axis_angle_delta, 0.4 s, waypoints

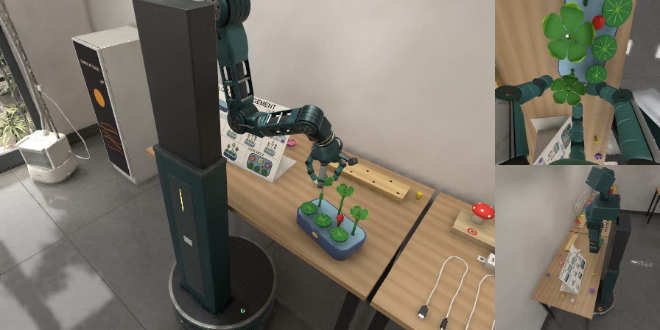R 122 -355 175, -1 -1 -100, -82 58 0, 49, tips 0 -52 152, 20 12 152, -20 12 152. Base. Camera -657 -674 845, 62 50 -61, 63 -77 1

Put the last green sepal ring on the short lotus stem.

position: -0.3 0.1 -2.3; rotation: -0.98 0.18 0.00 0.7; gripper: 3.5; thumb: 0.0 0.4 0.0; index: -0.3 -0.2 -0.1; middle: 0.4 -0.3 -0.1
